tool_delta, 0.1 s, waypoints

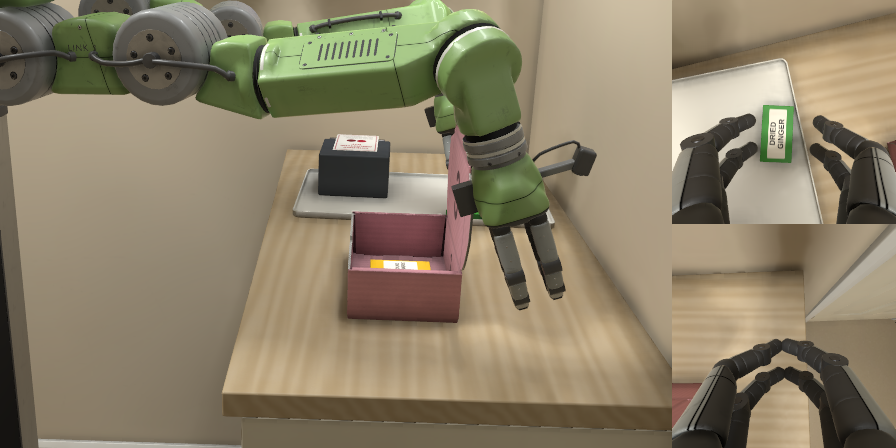R 218 375 862, 34 94 -1, -3 0 -100, 0, tips 18 -8 146, 18 5 146, -18 7 146, -18 -6 146. L 239 411 1382, 35 93 -12, -30 -1 -95, 63, tips 18 40 147, 18 -40 147, -18 -39 147, -18 40 147. Base. Camera 481, 1 34 94, 100 -3 0

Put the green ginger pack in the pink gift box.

R500500500t500502499i500497498m500496498r500503498 L507491505500501501501i500500500m500500500r500500500 B500500500
